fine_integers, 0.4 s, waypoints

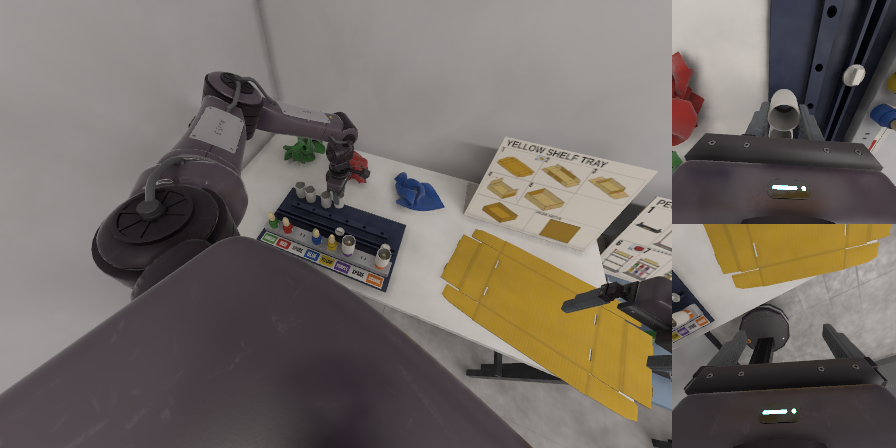R 453 -239 1140, 0 0 -100, 0 -100 0, 110. L 506 419 887, 0 0 -100, -93 -36 0, 41. Base. Head 44 57. Camera 108 50 1541, 39 38 -84, 69 -72 0
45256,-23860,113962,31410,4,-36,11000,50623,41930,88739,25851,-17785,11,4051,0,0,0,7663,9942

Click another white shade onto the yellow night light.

45207,-23888,113981,31421,1,-39,11000,47557,39798,96117,25847,-17780,-24,104,-5,7,-2,7640,9941
